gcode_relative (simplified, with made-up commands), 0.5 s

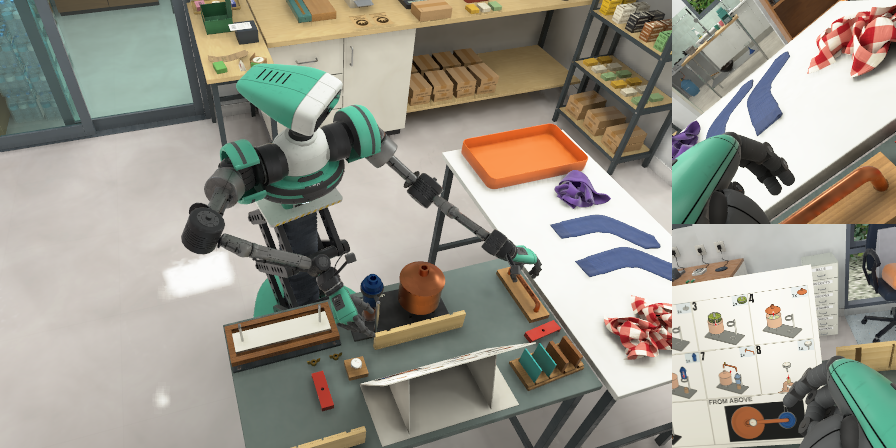R 574 -58 190, 34 62 -71, 88 -48 0, 43, tips 15 7 125, 14 86 125, 6 43 74, -10 40 66, -22 39 60. L 618 505 109, 7 15 -99, -25 -95 -16, 45, tips 15 -17 124, 24 -77 125, 6 -77 125, -10 -40 66, -21 -39 60. Base. Camera 1293 -584 1466, -61 35 -71, 49 87 1

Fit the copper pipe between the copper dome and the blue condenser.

T1 G91 G1 X0.0 Y0.0 Z0.0 A0.0 B0.0 C0.0 S43.2
T2 G91 G1 X0.4 Y9.1 Z-3.4 A0.3 B0.8 C1.8 S44.9
